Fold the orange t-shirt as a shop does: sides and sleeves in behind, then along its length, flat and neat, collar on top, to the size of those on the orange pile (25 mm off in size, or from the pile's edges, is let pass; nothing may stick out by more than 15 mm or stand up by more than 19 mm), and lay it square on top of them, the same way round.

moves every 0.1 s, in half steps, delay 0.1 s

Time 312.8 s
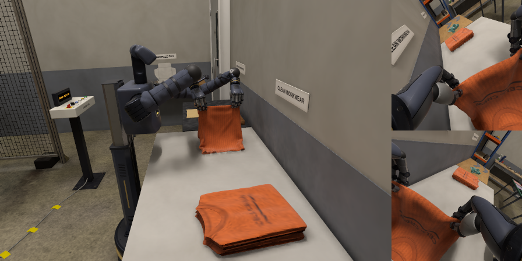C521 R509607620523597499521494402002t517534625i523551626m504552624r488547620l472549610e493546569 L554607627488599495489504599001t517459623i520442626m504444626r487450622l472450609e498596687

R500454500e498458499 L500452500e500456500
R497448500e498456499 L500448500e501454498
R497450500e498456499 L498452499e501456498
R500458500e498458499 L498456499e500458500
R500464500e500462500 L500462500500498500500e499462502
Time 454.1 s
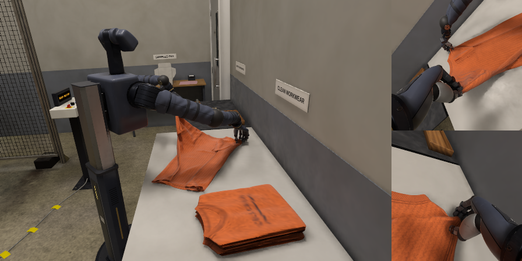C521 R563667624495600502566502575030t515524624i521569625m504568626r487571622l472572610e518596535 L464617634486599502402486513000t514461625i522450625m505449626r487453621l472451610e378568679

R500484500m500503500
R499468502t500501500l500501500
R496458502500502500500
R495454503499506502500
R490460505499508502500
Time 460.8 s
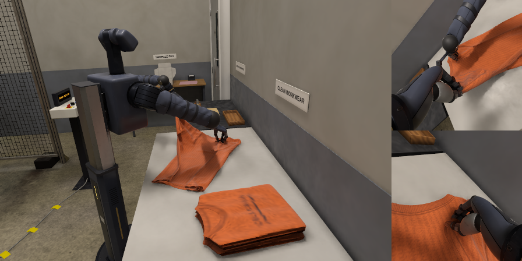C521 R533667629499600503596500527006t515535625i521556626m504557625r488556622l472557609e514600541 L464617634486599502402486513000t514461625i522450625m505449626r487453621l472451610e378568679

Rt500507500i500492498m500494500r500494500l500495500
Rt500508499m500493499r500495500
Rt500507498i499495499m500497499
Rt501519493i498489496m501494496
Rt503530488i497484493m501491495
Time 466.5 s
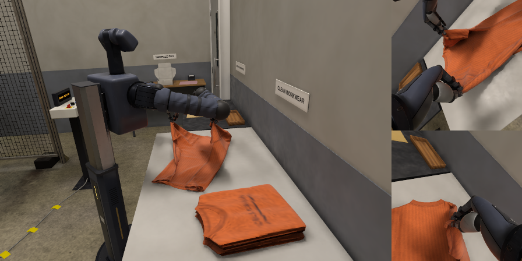C521 R522629618493600506586503551000t515539626i522552626m503553627r488547622l472549610e524584524 L454631639486599502402486513000t514461625i522450625m505449626r487453621l472451610e366574679

R468530510504494508500
R469532508502494507500
R471536510502494507500
R471540510502494507500
R472542508502492507500
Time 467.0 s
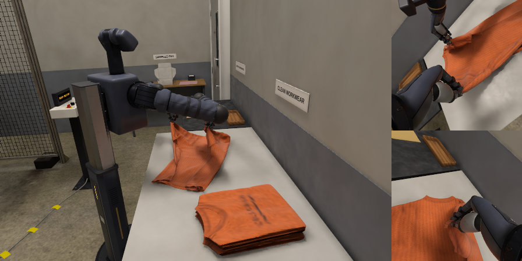C521 R512639621484599507582509556000t515539626i522552626m503553627r488547622l472549610e523589525 L454631639486599502402486513000t514461625i522450625m505449626r487453621l472451610e366574679

R475544508502494507500
R478544505500496506500
R481544504499496504500
R483544504500496503500
R486544504500496503500
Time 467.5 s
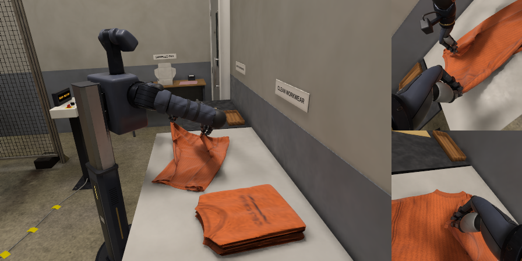C521 R506651623479597507579513561000t515539626i522552626m503553627r488547622l472549610e520595526 L454631639486599502402486513000t514461625i522450625m505449626r487453621l472451610e366574679

R487542502500496503500
R492538501502496501500
R494534500
R494530500500498500500
R497526500500498500500
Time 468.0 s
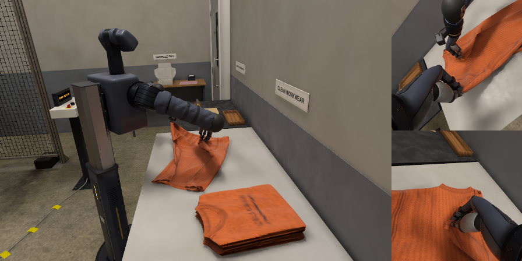C521 R503662623477597506576514563000t515539626i522552626m503553627r488547622l472549610e518600527 L454631639486599502402486513000t514461625i522450625m505449626r487453621l472451610e366574679

R500520500
R498512499
hold
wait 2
Rt504534484i497480491r500501500
R502500501t503522491i499490496m501496497r499507500l499505500
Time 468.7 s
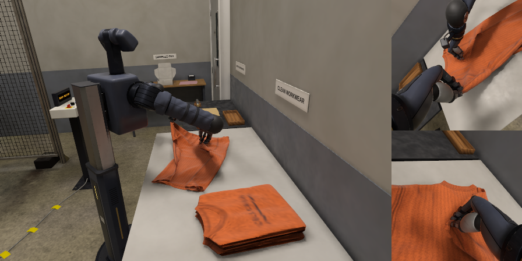C521 R503666623477597506576514564000t515539626i522552626m503553627r488547622l472549610e517602527 L454631639486599502402486513000t514461625i522450625m505449626r487453621l472451610e366574679

Rt501500497i499508500m500510499r500512500l498514501
R502498501t500485499i499516500m500515499r499519500l499522501
R502498501t500482499i499517499m500515499r501513500l500516500
R502500504i499513498m501510499r501508499l501508499
R500500503t500494500i499505499m500504500r500506500l501503499
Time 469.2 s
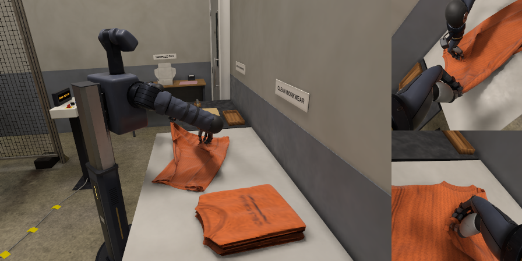C521 R503665624477597506576514564022t515529624i521565626m504566625r487564622l471569610e517602527 L454631639486599502402486513000t514461625i522450625m505449626r487453621l472451610e366574679

R502496501t500499500i500501500
R503482500t500501501i500499501m500499501
R504468498t500501500m500499500r500501500
R508458499
R513452498498500499500
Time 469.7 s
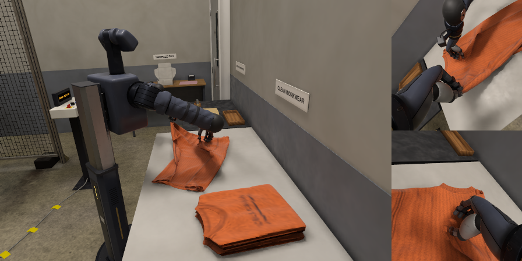C521 R504663624477597506576514564032t515523625i521570625m504570626r487570622l472571610e518600527 L454631639486599502402486513000t514461625i522450625m505449626r487453621l472451610e366574679

R517452489498498496500
R522454477498494493500
R524460465499492492500
R525468458498492490500
R524476460498492490500
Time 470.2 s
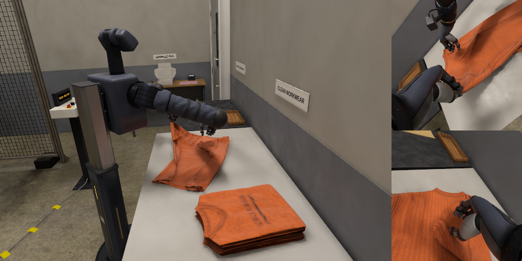C521 R509649619482598505574511566031t515524624i521569626m504569625r487570622l472572610e521593522 L454631639486599502402486513000t514461625i522450625m505449626r487453621l472451610e366574679

R519484469498494490500
R510492482 L500500500
hold
hold
hold
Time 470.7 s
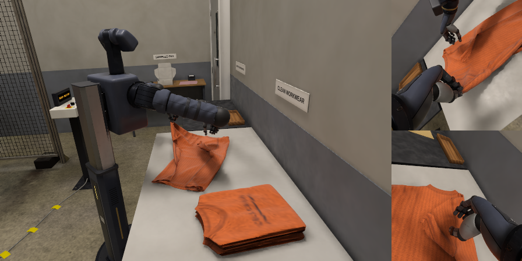C521 R513646612488599503572507569031t515524624i521569626m504569625r487570622l472572610e523589515 L454631639486599502402486513000t514461625i522450625m505449626r487453621l472451610e366574679

R507506514503488503500t500504500i500495500m500496500r500495500l500496500
R512512526505476507500t500511500i500488500m500488500r500488500l500488500
R512516529505474507500t500511500i500491500
R509516526506478505500t500504500i500493500m500495500r500494500l501494500
R506518524506480505500t500504500m500498500r500498500l501498500
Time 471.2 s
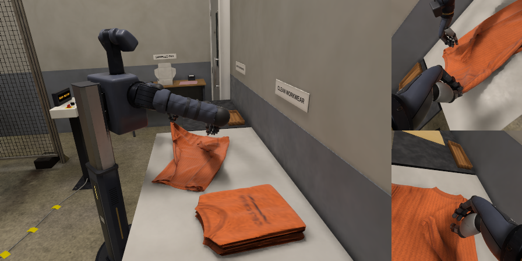C521 R515648618483599503560507580011t515534624i521559626m504559625r487559622l472561610e523589517 L454631639486599502402486513000t514461625i522450625m505449626r487453621l472451610e366574679

R503522521505482507500t500502499i500497499m500499499r500499500
R501524517503486505500t501510497i500494498m500496499
R501526514503490503500t500502499i500499499m500499499
R500528513502494501500t500506499i500497499m500498500
R497532510500496500500t501508497i500496498m500498499
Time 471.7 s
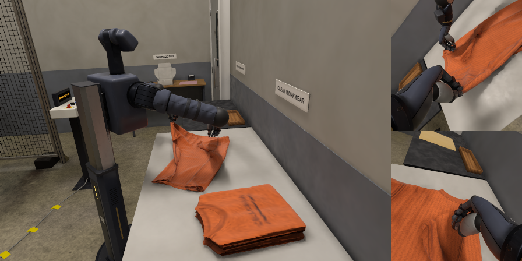C521 R516655623479598504548507588001t516539623i521555624m504556624r487558622l473560610e522591520 L454631639486599502402486513000t514461625i522450625m505449626r487453621l472451610e366574679

R494536508500498500500t501510496i500494498
R490540505t499494502i500504501m500502501
R486536504
R483528501
R473516501
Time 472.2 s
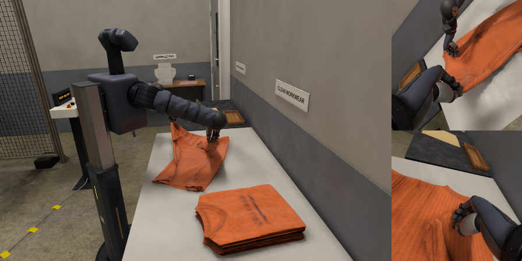C521 R513665625478598503546507588005t515538624i521557625m504557625r487558622l473560610e520596523 L454631639486599502402486513000t514461625i522450625m505449626r487453621l472451610e366574679

R464510499
R457504498
R456502497
R453502497
R453502497
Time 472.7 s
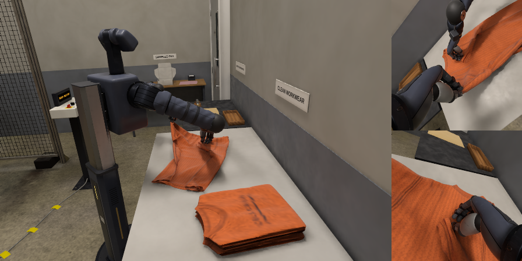C521 R504667624478598504547507588007t514536624i521557625m504557625r487558622l473560610e518599523 L454631639486599502402486513000t514461625i522450625m505449626r487453621l472451610e366574679

R451500496
R450502494
R457502495
R467500496
R481492494
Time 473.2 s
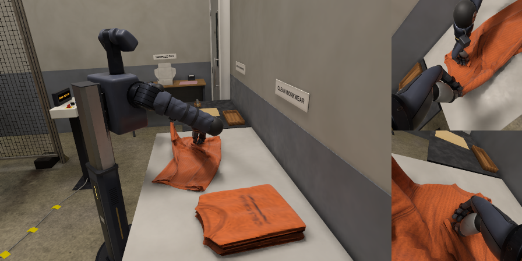C521 R490667623478598504547507588007t514536624i521557625m504557625r487558622l473560610e516603524 L454631639486599502402486513000t514461625i522450625m505449626r487453621l472451610e366574679

R491482495
R498464496
R502454494
R520464488
R540482484
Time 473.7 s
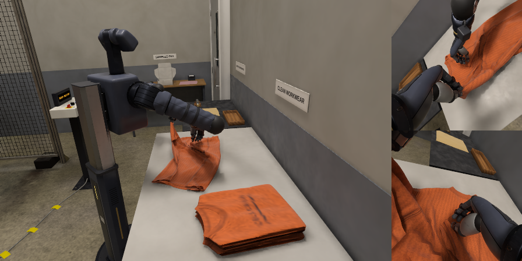C521 R489659621478598504547507588007t514536624i521557625m504557625r487558622l473560610e518601523 L454631639486599502402486513000t514461625i522450625m505449626r487453621l472451610e366574679

R547492482
R547494482
R544496482
R540498481
R535498483
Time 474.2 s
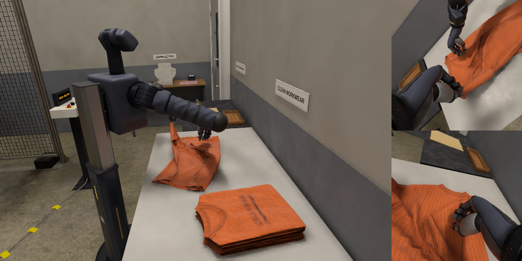C521 R502657616478598504547507588007t514536624i521557625m504557625r487558622l473560610e521596516 L454631639486599502402486513000t514461625i522450625m505449626r487453621l472451610e366574679

R535500483
R535502483
R534506484
R531518485
R530532483
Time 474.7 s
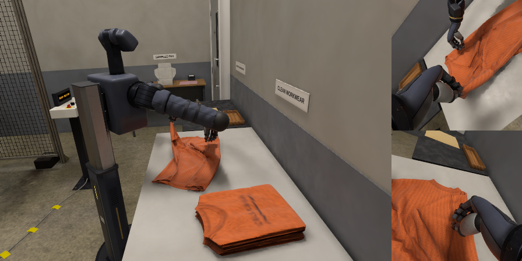C521 R511658612478598504547507588007t514536624i521557625m504557625r487558622l473560610e522593511 L454631639486599502402486513000t514461625i522450625m505449626r487453621l472451610e366574679

R523536485
R512530489
R488522492
R465512494
R453506494
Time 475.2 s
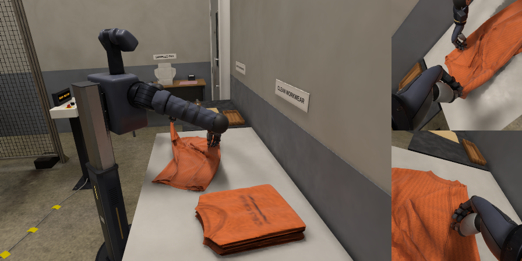C521 R513666609478598503546507588007t514536624i521557625m504557625r487558622l473560610e521595508 L454631639486599502402486513000t514461625i522450625m505449626r487453621l472451610e366574679

R448504493
R447502492
R448502490
R457502492
R467498493
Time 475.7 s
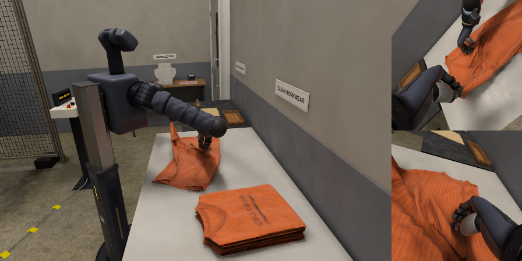C521 R499667606478598504547507588007t514536624i521557625m504557625r487558622l473560610e519599507 L454631639486599502402486513000t514461625i522450625m505449626r487453621l472451610e366574679

R481488494
R493476496
R500458497
R500448497
R500464497
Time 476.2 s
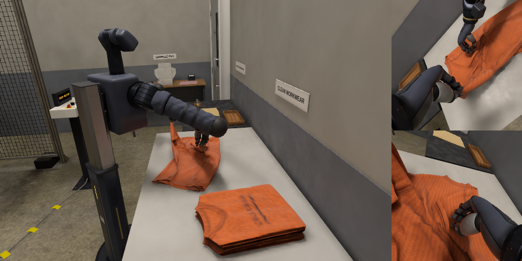C521 R496660605479598504547507588007t514536624i521557625m504557625r487558622l473560610e519598506 L454631639486599502402486513000t514461625i522450625m505449626r487453621l472451610e366574679

hold
hold
hold
hold
R514484496501502498500
R532466490501506496500
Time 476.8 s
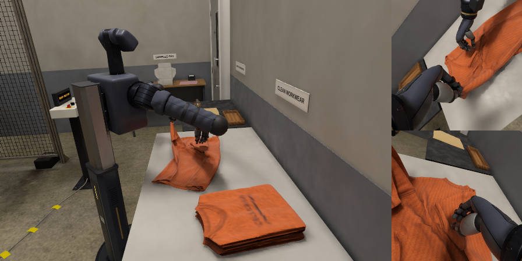C521 R496657605478598504547507588007t514536624i521557625m504557625r487558622l473560610e520596505 L454631639486599502402486513000t514461625i522450625m505449626r487453621l472451610e366574679

R550456487501508496500
R563454485501508496500
R574460484502508494500
R582468483502508494500
R591474482501508496500
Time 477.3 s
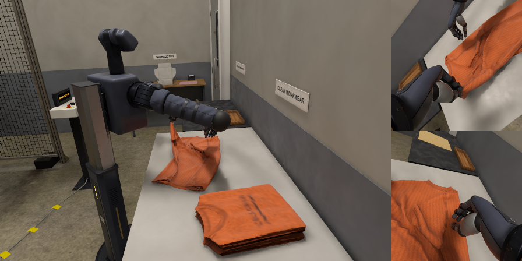C521 R513645601484598507553503584007t514536624i521557625m504557625r487558622l473560610e521588499 L454631639486599502402486513000t514461625i522450625m505449626r487453621l472451610e366574679

R595478484501506496500
R593486487501506496500
R587490490501504496500
R573494491500504497500
R556496492
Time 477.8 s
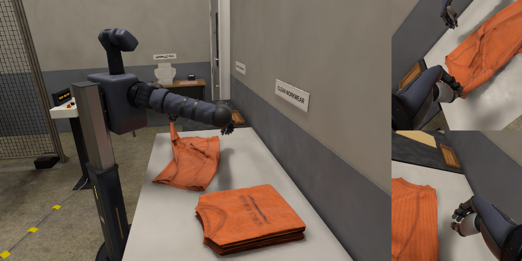C521 R536641598487599508558500582007t514536624i521557625m504557625r487558622l473560610e522582494 L454631639486599502402486513000t514461625i522450625m505449626r487453621l472451610e366574679

R529498496
R508500499
hold
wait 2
R500500500
R498500509498498499500
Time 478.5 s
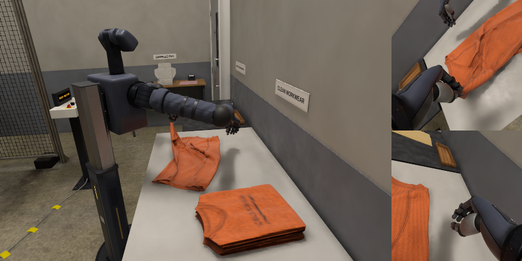C521 R544641597488599508559500581007t514536624i521557625m504557625r487558622l473560610e522581494 L454631639486599502402486513000t514461625i522450625m505449626r487453621l472451610e366574679

R491500523500496497500
R486502538500492497500
R481506550498488499500
R479508558498486499500
R477512562498486496500
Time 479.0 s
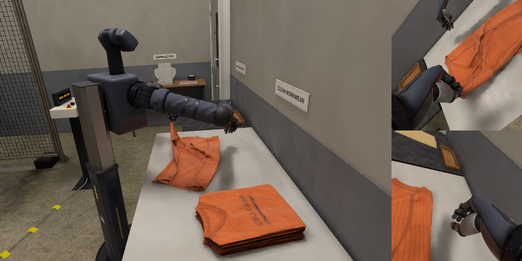C521 R541641604489599507554500584007t514536624i521557625m504557625r487558622l473560610e523583501 L454631639486599502402486513000t514461625i522450625m505449626r487453621l472451610e366574679

R477518562498486496500
R475524563498486496500
R475528560498486493500
R475530557498486493500
R476532553498486493500
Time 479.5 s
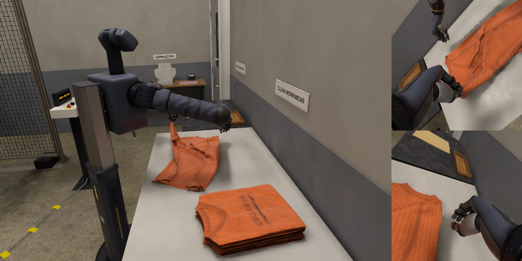C521 R534647622492600503541500591007t514536624i521557625m504557625r487558622l473560610e523588518 L454631639486599502402486513000t514461625i522450625m505449626r487453621l472451610e366574679

R478532547498488493500
R481536539500490494500
R483542533500490494500
R487542525500492494500
R489534519500494494500
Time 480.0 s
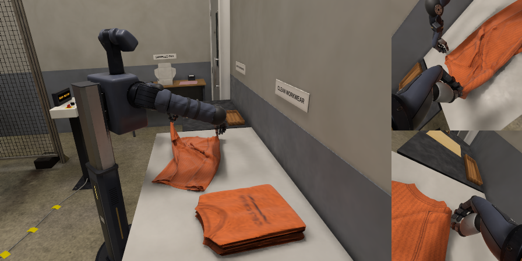C521 R529657634498600501531500595007t514536624i521557625m504557625r487558622l473560610e520593532 L454631639486599502402486513000t514461625i522450625m505449626r487453621l472451610e366574679

R492522512
R496510505
hold
hold
hold
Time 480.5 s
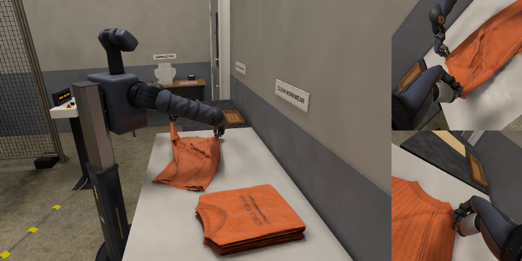C521 R527663637500600500528500596007t514536624i521557625m504557625r487558622l473560610e518595536 L454631639486599502402486513000t514461625i522450625m505449626r487453621l472451610e366574679

R501504498
R500510497
R498512499498498499500
R500510500
R500510500500500500500
R500510500
